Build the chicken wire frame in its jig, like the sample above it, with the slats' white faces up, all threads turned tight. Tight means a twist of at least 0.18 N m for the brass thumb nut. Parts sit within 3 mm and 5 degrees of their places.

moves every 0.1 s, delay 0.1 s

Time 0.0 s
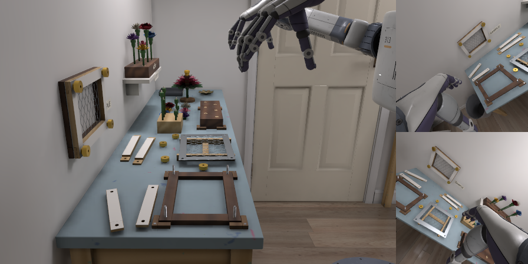C519 R544518508500600500400500502096t515488623i521606624m504606625r487607622l472604602e590495584 L538518395500600500600500498096t515512623i521394624m504394625r487393622l472396602e611516346

hold
B504500505
B513500519
B525500537
B536499552
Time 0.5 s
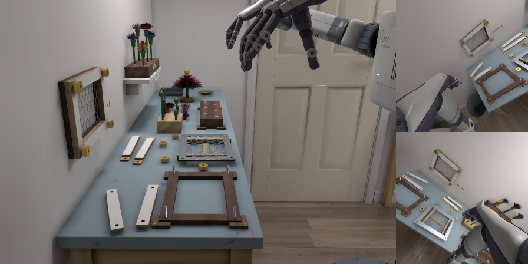C519 R539518501500600500400500496096t515488623i521606624m504606625r487607622l472604602e579495580 L538518388500600499600500504096t515512623i521394624m504394625r488393622l472396602e613516343

B542497560
B542496560
B536495554
B527494542
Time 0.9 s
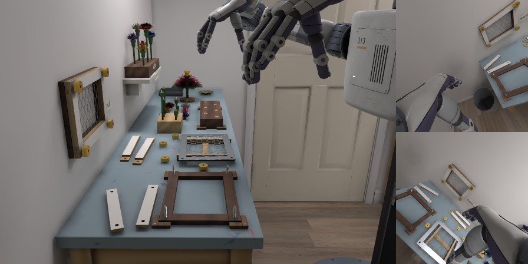C519 R517519478500600500402501479096t515488623i521606624m504606625r487607622l472604602e544495563 L536519366501600500598499521096t515512623i521394624m504394625r487393622l472396602e619516336

B516496526
hold
hold
hold
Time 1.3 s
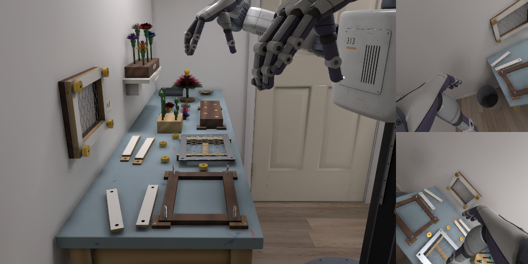C519 R513518472500600500403500474096t515488623i521606624m504606625r487607622l472604602e536495558 L538518362500600500597500526096t515512623i521394624m504394625r488393622l472396602e622516335

hold
hold
hold
hold
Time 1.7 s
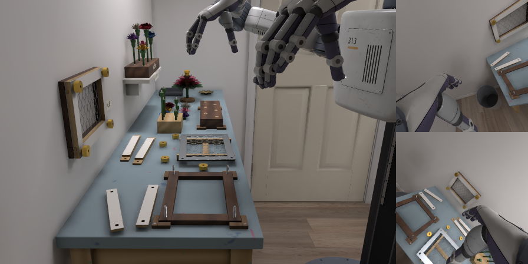C519 R513518472500600500403500474096t515488623i521606624m504606625r487607622l472604602e536495559 L538518362500600500597500526096t515512623i521394624m504394625r488393622l472396602e622516335

hold
hold
hold
Li501500500r500516501l500505502
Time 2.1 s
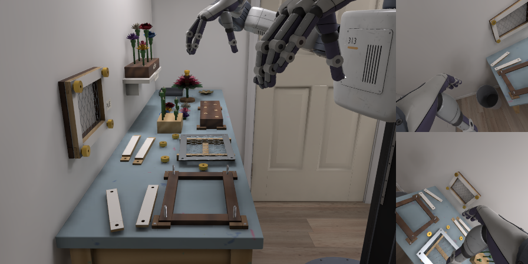C519 R513518472500600500403500474096t515488623i521606624m504606625r487607622l472604602e536495559 L538518362500600500597500526096t515512623i521394624m504394625r488393622l472396602e622516335

Li502500500m501500500r500543492l502529507
Li502500500m502500500r502561465l506557491
Lr503546448l507557463
Ll504530455
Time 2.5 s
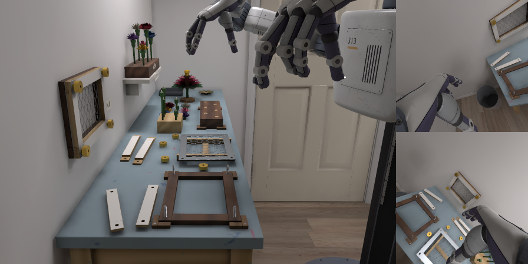C519 R513518472500600500403500474096t515488623i521606624m504606625r487607622l472604602e536495559 L538518362500600500597500526096t515512623i523394624m506394625r489458587l478455592e622516335

Lr501503482l500506469
Ll500500490
Lr500499496l501500496
hold
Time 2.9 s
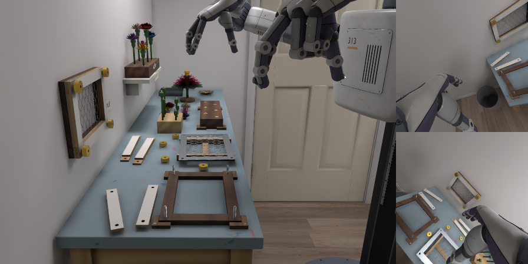C519 R513518472500600500403500474096t515488623i521606624m504606625r487607622l472604602e536495559 L538518362500600500597500526096t515512623i523394624m506394625r490460569l479462562e622516335

Ri501500500m501500500r500484501l500495502 Lr500500498
Ri502500500r500456492l502471507 Lr500500499
Ri502500500m502500500r502439465l506443491
Rr503455448l507443463
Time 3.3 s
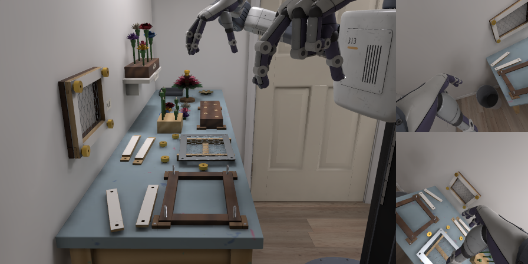C519 R513518472500600500403500474096t515488623i523605624m505606625r488559610l474570608e536495559 L538518362500600500597500526096t515512623i523394624m506394625r490460566l479461560e622516335

Rl504470455
Rl500494469
Rl500500491
Rt500503501i500496501m500496500r500500496l501500496 Lt500497501i500504501m500504500
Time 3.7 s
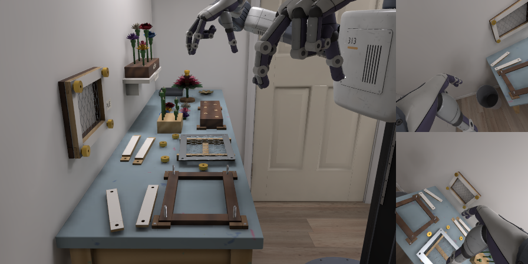C519 R513518472500600500403500474096t515488623i523606624m506606625r490540570l478539562e536495559 L538518362500600500597500526096t515512623i523394624m506394625r490460566l479461560e622516335

R500507506499501500500t500512501i500492501m500488500 L498505508t500488501i500508501m500512500
R499515515499502500500t500511501 L495510518501501500500t500489501
R497524525498504500500t500505500i501495500m500495500 L492516529t500495500i501505500m500505500
R496531531498505499500t500501500m500499500 L490521536502502500500t500499500m500501500
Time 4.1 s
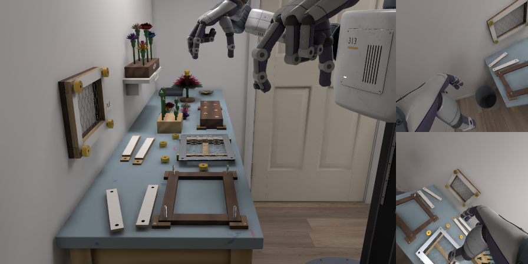C519 R513524478500600498403499477082t515499624i523597625m506595625r490540567l479539560e538499565 L536522369500600501597500525082t515501624i523403625m506405625r490460566l479461560e619518336

R496536536497506499500t500508501i500495501m500495500r500501498l500500498 L488524542502502500500t500492501i500505501m500505500r500500498l500500498
R497540539497506499500t500503500i500499500m500499500r500500499l500500499 L486527547502502500500t500497500i500501500m500501500r499500500l500500499
R497543541497507500500t500499500i500499500 L486528550502502500500t500501500i500501500
R496543542497507500500r500500501l500500501 L486529550503502500500r500500501l500500501
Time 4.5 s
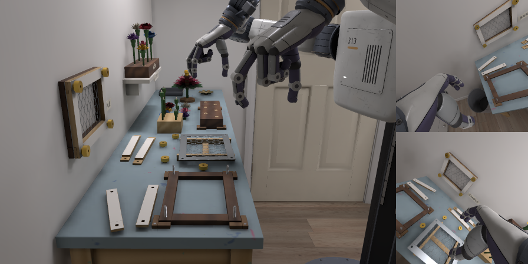C519 R511541494501600494401500486077t515502625i524594626m506594625r490540566l479539559e547510582 L530533388500600503598499522077t515498625i524406626m506407625r490460566l479461559e608523340

R496543542497507499500 L486529549503503501500e472513515
R497543542497507499500 L486530550502503501500e470512518
R497542541497507500500 L487529549502502500500e468513522
R496542541496507500500 L487528549503502500500e469516524
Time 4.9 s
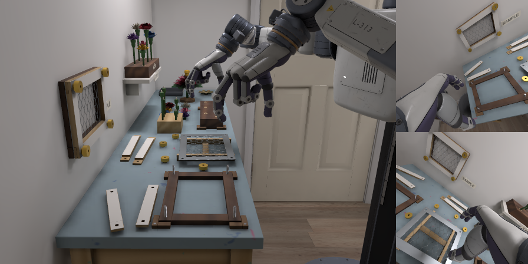C519 R510559512501599489400500497079t515499625i524594626m506594625r490540566l479539560e563517596 L524546410500600507598499518079t515501625i524406626m506406625r490460566l479461560e595528348

R497541540497506500500 L486529549503502500500e470517526
R497539536497506500500 L486529548502502500500e471516528
R498537526498505500500 L486528548502502501500e474516528
R498534516499503499500 L486528549503502501500e475515531
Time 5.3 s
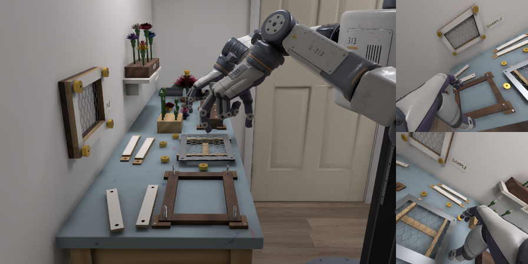C519 R509576526500599485400501505079t515499625i524594626m506594625r490540566l479539560e576519604 L518558431500599510599498515079t515501625i524406626m506406625r490460566l479461560e582535360

R499526508 L486529550503503501500
R500519503 L486529549
R500511501 L487529547502502500500
R500506500 L488528543502502500500
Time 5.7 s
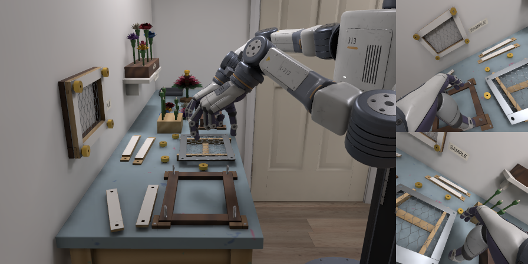C519 R508585529501599485400502506079t515499625i524594626m506594625r490540566l479539560e577520604 L512571452500599514599498512079t515501625i524406626m506406625r490460566l479461560e572542375

L491529532502502501500
L495528520
L498525510
L499518503e502506502
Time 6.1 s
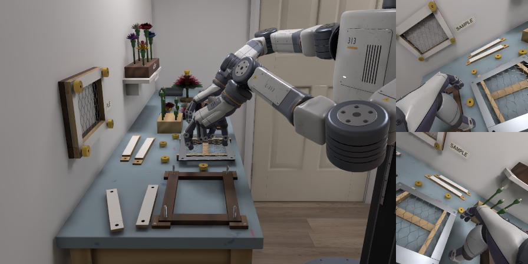C519 R508586528500599485400501506079t515499625i524594626m506594625r490540566l479539560e577521604 L510582462500599515599499510079t515501625i524406626m506406625r490460566l479461560e571549383

L500511500
L500505499
L500502500
L500501500
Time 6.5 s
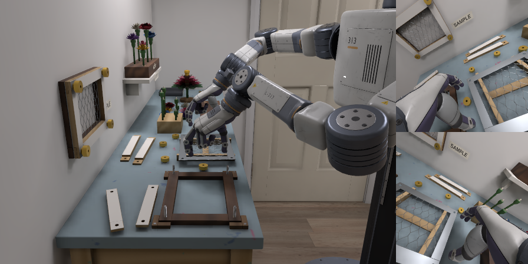C519 R508586528500599485400501506079t515499625i524594626m506594625r490540566l479539560e577520604 L510586462500599515599499510079t515501625i524406626m506406625r490460566l479461560e571550383

hold
hold
R500508499 L500508501
R500516499 L500515501
R500520499 L500519501
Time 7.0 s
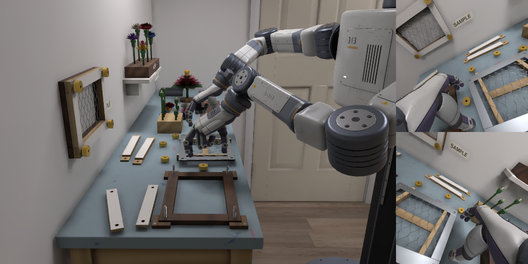C519 R508588528500599485400501506079t515499625i524594626m506594625r490540566l479539560e576521604 L510588463499599515599499510079t515501625i524406626m506406625r490460566l479461560e572551383

R500518499 L500518501
R500514499 L500514501
R500508499 L500509501
R500504497 L500504503
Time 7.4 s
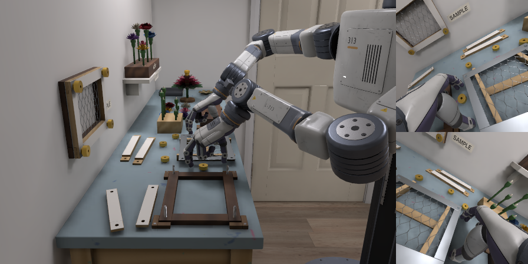C519 R508595528500599485400501506079t515499625i524594626m506594625r490540566l479539560e574523603 L510595463500599515599499510079t515501625i524406626m506406625r490460566l479461560e573554384

R500501495 L500501505
R500500495 L500500505
R500500495 L500500505
R500500495 L500499505
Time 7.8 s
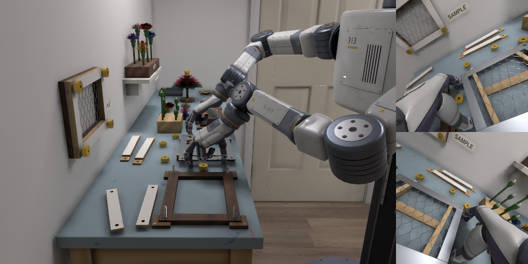C519 R508595526500599485400501506079t514499625i523594626m506594625r490540566l479539560e573524602 L509595465500599515599499510079t514501625i523406626m506406625r490460566l479461560e573555385

L501499505
R500499496i502500500 Lt503500500i502499500
Rt503499500
Rt504499500 Lt504501500
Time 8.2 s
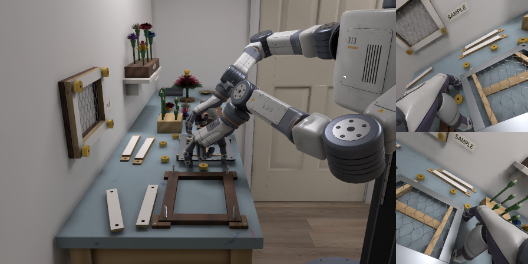C519 R508595526500599485400501507079t512499624i522594625m506594625r490540566l479539560e572524602 L509595465500599515599499511080t512500624i522405626m506406625r490460566l479461560e572555386

R501500497i503500500 Lt505501500
R501499497t505500500 Li503500500
R501495497t506500500 L501495503t506501500
R501489496i503500500 L501489503
R500483495t506499500 L500482502t507501500i503500500e495490499
R500479492i503500500 L500479500i504501499e495488496
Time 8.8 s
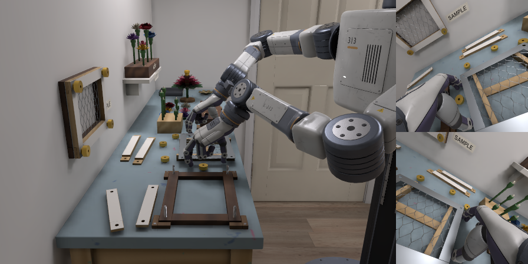C519 R508593526500599485400501507079t513500624i523595625m506594625r490540566l479539560e573523602 L509593465500599515599499511080t513500624i523405626m506406625r490460566l479461560e572553385

R500481482t507499500i504500500 L500481490t507501500e500490489
R499486471 L499486479501501500500t507501500e506492481
R499492461499500500500t507498500 L498491469
R499496456e464505475 L497496464t507501500
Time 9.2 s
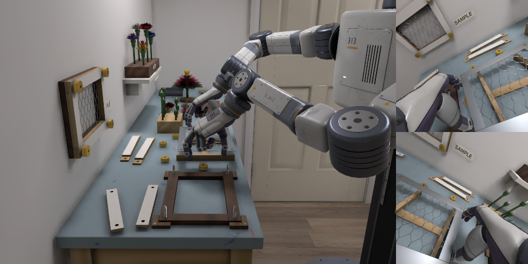C519 R508586519500599485400501507079t514500624i524595625m506594625r490540566l479539560e566524598 L509586457499599515599499511079t514501624i524406625m506406625r490460566l479461560e574549378

R499499454t507498500e462507470 L497499463501502500500i503499501
R498499454 L497499463
R499499454500500500500t507499500i503499500 L498499463t508500500
R498498454t507499500 L498498464
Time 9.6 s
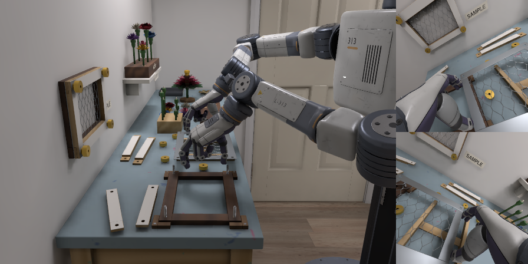C519 R507586501500599485400501508080t514499624i524594625m506594625r490540566l479539560e551527585 L507586440500599515600499510080t514501624i524405625m506406625r490460566l479461560e582548366

R498498454 L498499463
R499499454499500501500t508499500 L497499463501502500500i502500500e517491479
R499499454 L497498464
R499499454i503500500 L497498464
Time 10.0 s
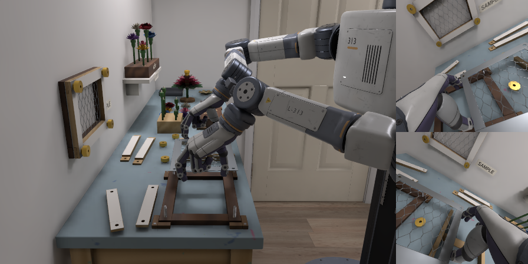C519 R506586484500599485400501509080t515499624i524594625m506594625r490540566l479539560e540531569 L506586422500599515600499508079t514500624i524405625m506406625r490460566l479461560e590545356

R499498455499500500500 L497499464t508501501
R499498455 L497499464500501500500
R499498457i503501500 L497499466t509501501i502501500
R499499460 L498499470t509501500
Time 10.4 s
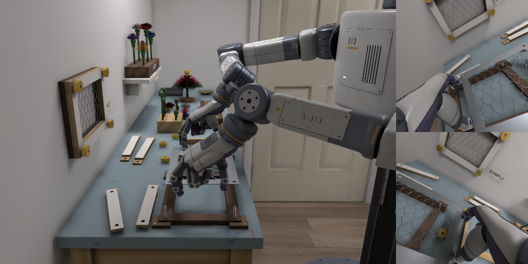C519 R505586467500599485400501510080t515499624i524594625m506594625r490540566l479539560e533533553 L504586405500599515600498508080t514501625i524406625m506406625r490460566l479461560e597543350

R499500466 L498500475501501500500t506501500
R499501472499500500500i502500500 L499502481t502500500i501500500r500500499l500500499
R500504480 L499505490t501500500
R501506488 L499507497i501500500e502500499
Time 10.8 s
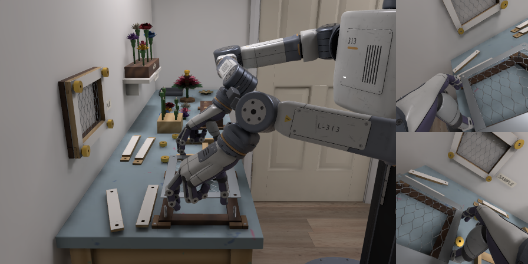C519 R504587455500599485401501510080t515499624i524594625m506594625r490540566l479539560e530535543 L504587393501599515600498507080t513501625i523406625m506406625r490460566l478461559e601542347

R500506494 L500506502r500500499e500499500
R500504496 L500503504500501501500
hold
Rt507500501
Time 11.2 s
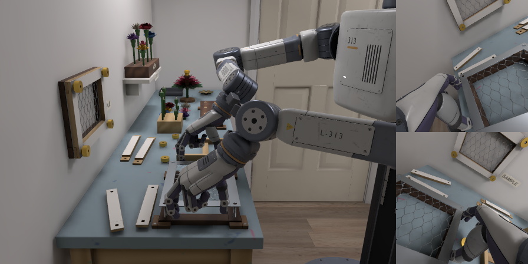C519 R504589453500599485401501510080t515499624i524594625m506594625r490540566l479539560e530536542 L503589392500599515600498507079t511500624i522406625m506406625r490460565l478461559e601542347

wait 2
Rt507500500
Rt502500500i500499500m500499500r500500499
Rt500499500l500500499
R500499498r500500498 L500500506501501500500
R500500500500500500500t502500500i501500500 L500501506501501499500
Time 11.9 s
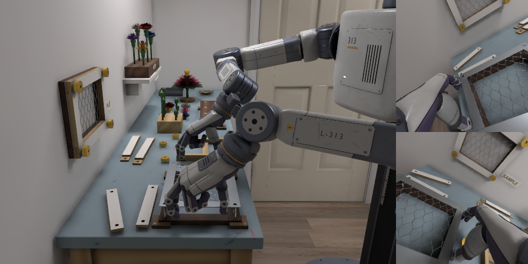C519 R504589453500599485401501510080t513499625i522594625m506593625r490540566l479539559e530536542 L503589392500599515600499507079t511500624i522406625m506406625r490460565l478461559e601542347

L500501506
R501501499 L500501505
R501502498 L500502504
R501504498 L500504504
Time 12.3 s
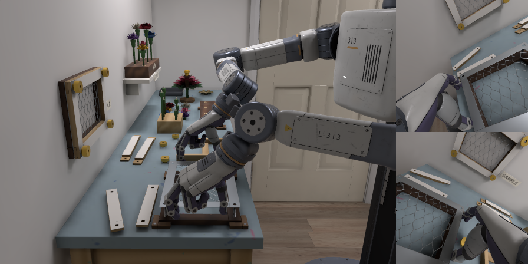C519 R504590454500599485401501510079t512499625i522594625m506593625r490540564l479539559e531536542 L503590393501599515600498507079t512500625i522406625m506406625r490460565l478461559e601543348

R500505498 L500505504
R500505498 L500505504
R500505497 L500505503
R501505497 L500505503
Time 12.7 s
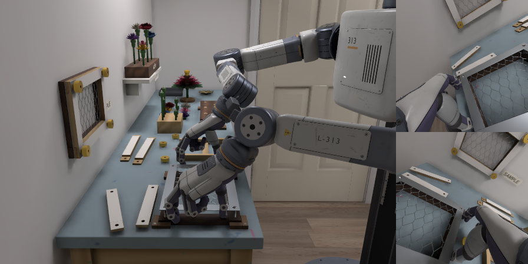C519 R504593454500599485401501510079t512499625i522594625m506593625r490540564l479539559e531537542 L503593393501599515600498507079t512500625i522406625m506406625r490460565l478461559e601544348

R501504498 L500505504
R500504498 L500505504
R500505498 L500505504
R500505498 L501506504
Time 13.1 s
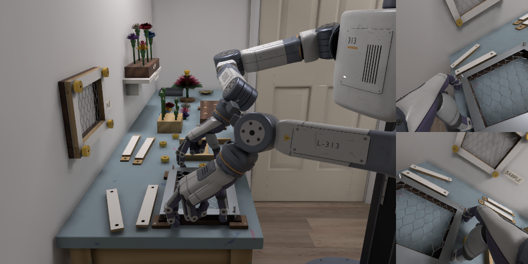C519 R504594454500599485401501510079t512499625i522594625m506593625r490540564l479539559e531538542 L503594393501599515600498507079t512500624i522406625m506406625r490460565l478461559e601544348

R499501500500500500500 L499501500500500500500
R500500499
hold
hold
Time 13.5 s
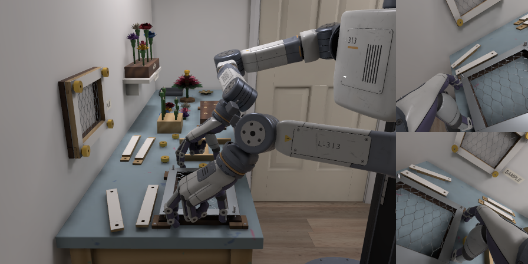C519 R504594454499599485401501511079t513499624i523594625m506593625r490540564l479539559e531538542 L503595393500599515600498508080t513501624i523406625m506406625r490460565l478461559e601544348

hold
hold
R501501500500499499500l500500499 L500501499t502500500l501500499
R501500502t502500500m500501500 L500500497
R501498505t502499500i501501500m500502500r500500501l501500500 L500498496t502501500i500499500m500499500l500500501
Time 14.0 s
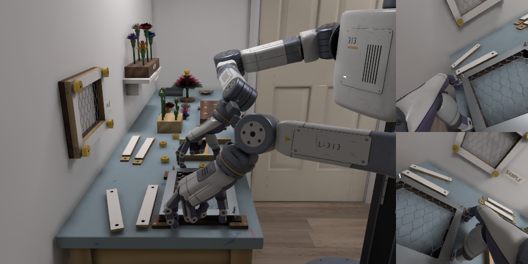C519 R504594454500599485401502510079t514499625i523594625m506593625r490540564l478539558e531538542 L503595392500599515600498507080t514501624i524406625m506406625r490460565l479461558e601544348

R500494506t501498500i500502500m500503500r500500502l501500501 L500494495t501502500i500497500m500498500r500500501
R500485505i500503500 L500484495m500497500
R500478504i500502500l500500501 L501477496
R500483503m500501500 L500483497
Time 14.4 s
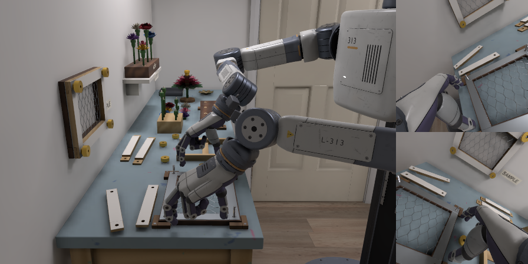C519 R504589456500599485401502510084t515497625i524597625m506596625r490540566l479539559e531535545 L503589390500599515600499507084t515503624i524403625m506403625r490460566l478461559e602542347

R500494501 L500494499
hold
hold
R495493505t500504500i500495500m500496500 L500492495499500500500t500494500i500506500m500506500
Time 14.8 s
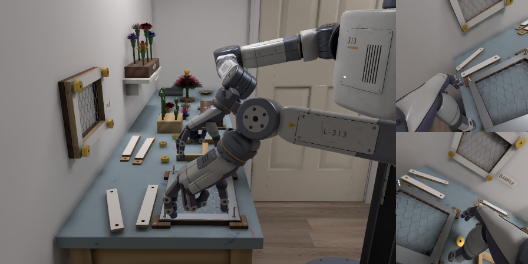C519 R504587456500599485401502510085t515497625i524597625m506597625r490540566l479539559e531534545 L503587390501599515600498507085t515503624i524403625m506403625r490460566l478461559e602541347

R489486512501500500500t500501500i500499500m500499500r500500499 L500485489498501500500t500488500i500512500m500512500
R479488523502500500500t500503500i500497500m500497500r499500500 L500485477497502500500t500489500i500512500m500512500
R470496532504499500500t500501500m500499500r500500499 L500490467495503500500t500489500i500512500m500512500
R462500538504499501500t500502500m500498500r500500501 L499491459494503501500t500490500i500505500m500507500
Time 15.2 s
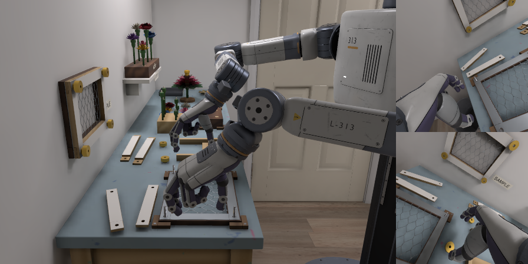C519 R496583466500599488400502509078t515500625i523593625m506594625r490540566l479539559e532530552 L503582380501599511600499505058t515490625i524417625m506417625r490460566l478461559e604538345

R459500542504499501500i500499500m500499500r500500499 L499491459493503501500t500497500i500505500m500505500
R458500544505499500500t500499500r500500501 L500493463494503501500t500498500i500504500m500504500e507490494
R458500545505499500500t500500499 L500494470495503500500t500501500i500501500m500501500
R460500543504499500500 L500496478496502500500t500499500i499500500m500501500
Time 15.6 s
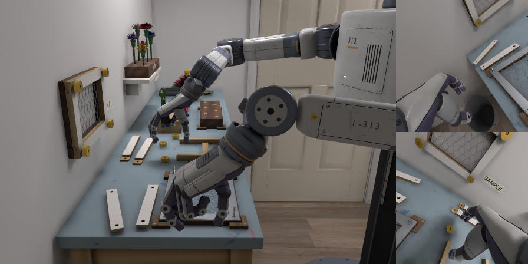C519 R478583484500600495400501508077t515501624i523592625m506593625r490540566l479539560e535527562 L503578364500600502600500500048t515485625i524422625m506423625r490460566l478461559e607534342

R463503540504499501500t500501500 L500498486i500501500m500501500
R472511529503500501500 L500499492
R482520519502500501500 L500499496499500500500i501500500
R491521509r500500499 Lt500498500i500501500
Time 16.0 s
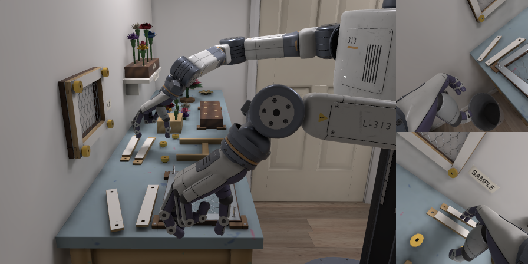C519 R466588497500600499400500507076t515502624i523592625m506593625r490540567l479539560e537528565 L503578360500600500600500499047t515485625i524423625m506423625r490460566l478461559e608534342

R497516503501500500500 L500500499t500499500
R500511500 Lt500498500m500501500
R500506499 Lm501500500
hold
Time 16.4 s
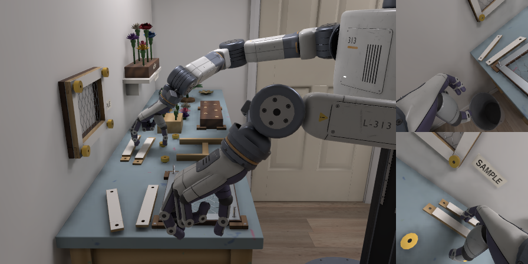C519 R465593498500600500400500507076t515502624i523592625m506593625r490540566l479539560e537530564 L503578360500600499600500499044t515483625i524424625m506424625r490460566l478461559e608534342

hold
hold
R500505501
R501509501
R501510501
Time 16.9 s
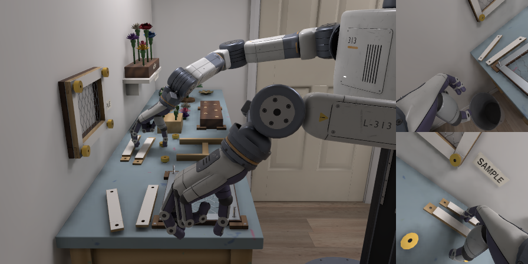C519 R465595498500600500400500507076t515502624i523592625m506593625r490540566l479539560e537531564 L503578360500600499600500499044t515483625i524424625m507424625r490460566l478461559e608534342

R501507500
R505504500
R509502499
R511500499
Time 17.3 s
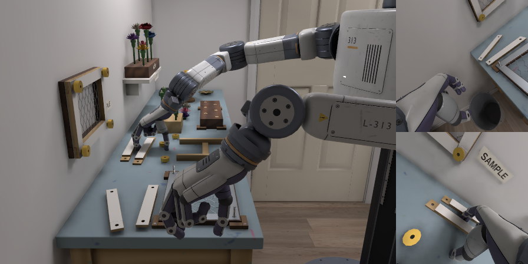C519 R467597498500600500400500507076t515502624i523592625m506593625r490540566l479539560e538531565 L503578360500600500600500499044t515483625i524424625m507424625r490460566l478461559e608534342

R511500499m500499500
R507500500
R502500500
R495500500
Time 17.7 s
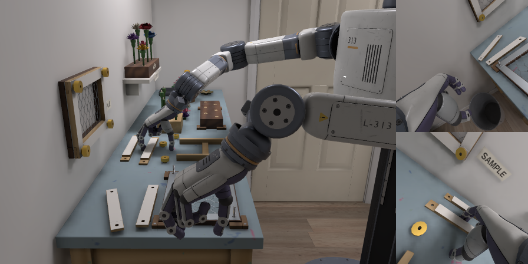C519 R470597498500600500400500507075t515502624i523592625m506592625r490540566l479539560e538531566 L503578360500600499600500499044t515483625i524424625m507424625r490460566l478461559e608534342

R490500501
R488500501
R489500500
R493500500
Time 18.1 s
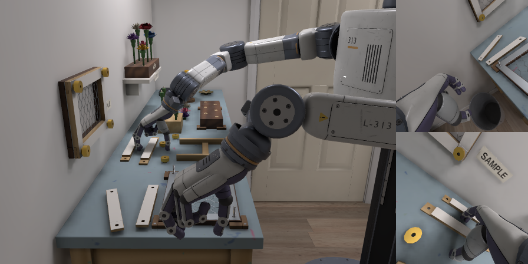C519 R466597498500600500400500507075t515502624i523592625m506592625r490540566l479539560e537531564 L503578360500600499600500499044t515483625i524424625m507424625r490460566l478461559e608534342

Rm500501500
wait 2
Rt500505500i500494500m500495500
R500499500
Ri500494500m500495500
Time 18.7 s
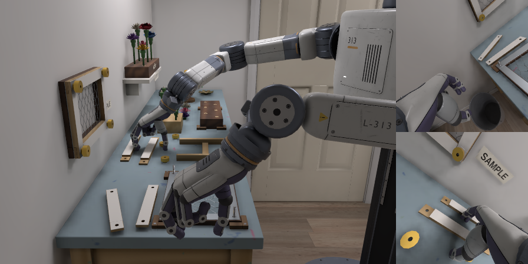C519 R465597498500600500400500507070t515504624i523589625m506590625r490540566l479539560e537531564 L503578360500600499600500499044t515483625i524424625m507424625r490460566l478461559e608534342

Rt500504500i500494500m500495500
Rt500504500i500495500m500495500
Rt500504500i500495500m500495500
Rt500504500i500495500m500495500
